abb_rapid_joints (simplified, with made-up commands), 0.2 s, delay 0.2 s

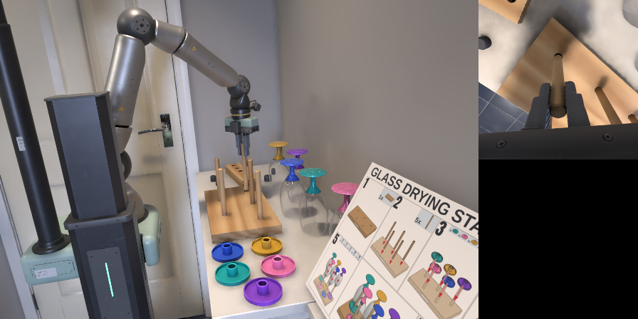R joints 65 15 -2 112 1 53 -22, 211 -409 176, 0 0 -100, -72 -69 0, 15. Torso joints 480. Base. Camera -923 -211 489, 95 -15 -28, -18 -98 -8
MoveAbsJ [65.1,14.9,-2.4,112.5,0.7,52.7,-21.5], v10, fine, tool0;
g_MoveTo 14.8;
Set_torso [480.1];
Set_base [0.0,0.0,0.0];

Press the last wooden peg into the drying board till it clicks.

MoveAbsJ [67.2,15.7,0.0,113.1,-0.1,51.2,-20.8], v50, fine, tool0;
g_MoveTo 0.0;
